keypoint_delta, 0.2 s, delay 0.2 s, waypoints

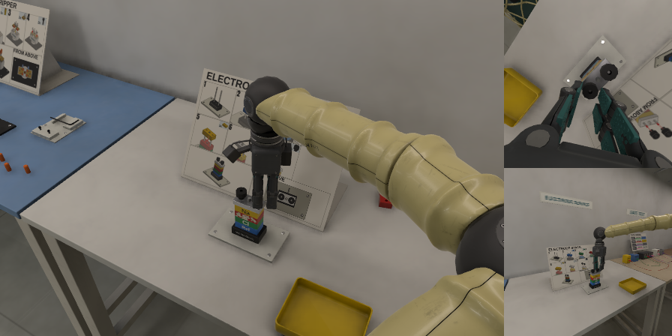R 31 603 632, 0 100 0, 4 0 100, 30. Base. Camera 744, 0 64 77, 100 -1 0

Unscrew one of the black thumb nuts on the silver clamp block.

R494500489461499515540499485 B501500500
